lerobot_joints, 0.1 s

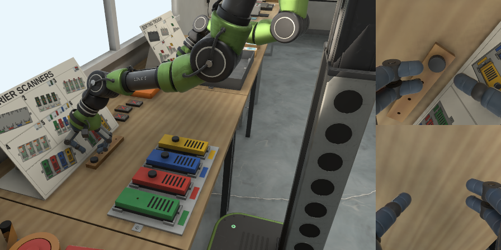R joints 19 -11 99 33 -63 122, 432 -283 106, 0 0 -100, -86 -50 0, 67, tips 0 -43 145, 12 42 147, -12 42 146. L joints -3 11 64 -29 -44 -133, 575 234 52, 0 0 -100, 88 48 0, 33, tips 0 26 130, 12 -24 131, -12 -24 131. Torso joints 816. Base. Camera 39 881 623, 27 -81 -52, -95 -32 0
{"right_j1.pos": 18.6, "right_j2.pos": -11.1, "right_j3.pos": 98.5, "right_j4.pos": 33.0, "right_j5.pos": -62.7, "right_j6.pos": 122.3, "right_grip.pos": 53, "right_thumb_x.pos": 0.0, "right_thumb_y.pos": -42.6, "right_thumb_z.pos": 145.3, "right_index_x.pos": 11.5, "right_index_y.pos": 41.6, "right_index_z.pos": 146.7, "right_middle_x.pos": -11.5, "right_middle_y.pos": 41.6, "right_middle_z.pos": 146.5, "left_j1.pos": -2.8, "left_j2.pos": 11.3, "left_j3.pos": 64.2, "left_j4.pos": -29.0, "left_j5.pos": -43.6, "left_j6.pos": -133.3, "left_grip.pos": 26, "left_thumb_x.pos": 0.0, "left_thumb_y.pos": 25.8, "left_thumb_z.pos": 129.9, "left_index_x.pos": 11.5, "left_index_y.pos": -24.4, "left_index_z.pos": 131.0, "left_middle_x.pos": -11.5, "left_middle_y.pos": -24.3, "left_middle_z.pos": 130.6, "t1.pos": 816.3, "forward.pos": 0.0, "left.pos": 0.0, "turn_left.pos": 0.0}

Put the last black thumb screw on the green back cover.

{"right_j1.pos": 18.6, "right_j2.pos": -11.0, "right_j3.pos": 98.5, "right_j4.pos": 33.0, "right_j5.pos": -62.7, "right_j6.pos": 122.3, "right_grip.pos": 54, "right_thumb_x.pos": 0.0, "right_thumb_y.pos": -43.7, "right_thumb_z.pos": 145.3, "right_index_x.pos": 11.5, "right_index_y.pos": 41.9, "right_index_z.pos": 146.7, "right_middle_x.pos": -11.5, "right_middle_y.pos": 41.9, "right_middle_z.pos": 146.5, "left_j1.pos": -2.9, "left_j2.pos": 12.3, "left_j3.pos": 60.9, "left_j4.pos": -30.3, "left_j5.pos": -41.7, "left_j6.pos": -131.4, "left_grip.pos": 25, "left_thumb_x.pos": 0.0, "left_thumb_y.pos": 24.8, "left_thumb_z.pos": 129.9, "left_index_x.pos": 11.5, "left_index_y.pos": -23.4, "left_index_z.pos": 131.0, "left_middle_x.pos": -11.5, "left_middle_y.pos": -24.4, "left_middle_z.pos": 130.5, "t1.pos": 816.2, "forward.pos": 0.0, "left.pos": 0.0, "turn_left.pos": 0.0}
